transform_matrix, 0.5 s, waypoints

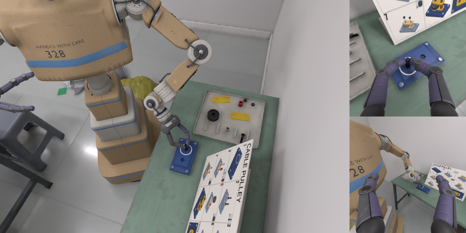R 301 -116 441, -13 99 -7, 99 13 0, 126, tips 0 -74 146, 0 74 147. L 426 351 63, 65 39 -65, 50 -86 -1, 4, tips 0 11 146, 0 -10 146. Base. Camera 863 291 993, -54 4 -84, 20 98 -8
right matrix: -0.011 0.992 -0.128 0.301 0.069 0.128 0.989 -0.116 0.998 0.002 -0.070 0.441; gripper: 0.126; thumb: 0.000 -0.074 0.146; index: 0.000 0.074 0.147
left matrix: 0.566 0.503 0.653 0.426 0.319 -0.864 0.389 0.351 0.760 -0.012 -0.650 0.063; gripper: 0.004; thumb: 0.000 0.011 0.146; index: 0.000 -0.010 0.146
base: 0.000 0.000 0.000

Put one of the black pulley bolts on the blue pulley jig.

left matrix: 0.566 0.503 0.653 0.425 0.318 -0.864 0.390 0.351 0.760 -0.013 -0.649 0.058; gripper: 0.000; thumb: 0.000 -0.004 0.139; index: 0.000 0.012 0.135
